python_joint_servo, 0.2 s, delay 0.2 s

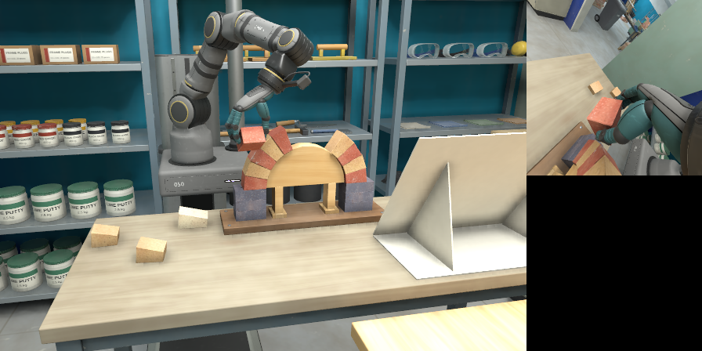R joints -54 26 -30 82 -22 89 108, 459 125 234, -4 -1 -100, 14 -99 1, 44, tips 13 9 105, 18 65 105, 3 66 105. Torso joints 582. Base. Camera 1329 -2 423, -94 17 -30, 18 98 -1
arm.servo_j([-0.936, 0.450, -0.526, 1.429, -0.389, 1.555, 1.893])
arm.gripper.move(0.044)
arm.move_thumb(0.013, 0.009, 0.105)
arm.move_index(0.018, 0.065, 0.105)
arm.move_middle(0.003, 0.066, 0.105)
torso.move(0.582)
base.move(0.000, 0.000, 0.000)

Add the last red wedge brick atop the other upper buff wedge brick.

arm.servo_j([-1.068, 0.207, -0.419, 1.612, -0.594, 1.124, 1.646])
arm.gripper.move(0.029)
arm.move_thumb(0.015, 0.037, 0.098)
arm.move_index(0.017, 0.046, 0.101)
arm.move_middle(0.003, 0.055, 0.103)
